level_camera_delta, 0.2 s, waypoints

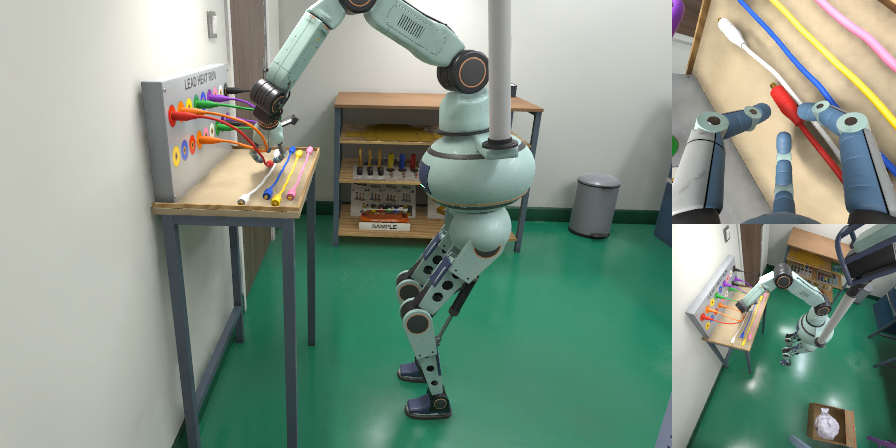R -203 374 1546, -10 78 61, 9 62 -78, 33, tips 0 -25 146, 22 12 147, -21 12 147. Base. Camera 1245, 1 36 93, 100 -1 0

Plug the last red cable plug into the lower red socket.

R496509517499502500501t500500500i500500500m500500500 B500500500
